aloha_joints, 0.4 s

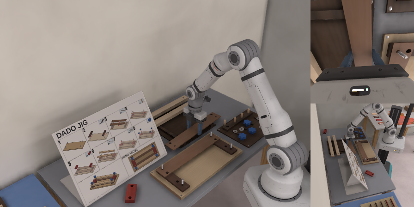R joints 64 33 110 0 36 -98, 281 -450 876, 0 0 -100, -57 82 0, 56. Torso joints 492. Base. Camera 665 849 1922, -12 -83 -55, -98 17 -4
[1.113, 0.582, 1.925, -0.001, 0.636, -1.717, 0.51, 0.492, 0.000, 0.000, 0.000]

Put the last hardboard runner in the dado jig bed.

[1.101, 0.449, 1.983, -0.001, 0.710, -1.705, 0.42, 0.492, 0.000, 0.000, 0.000]
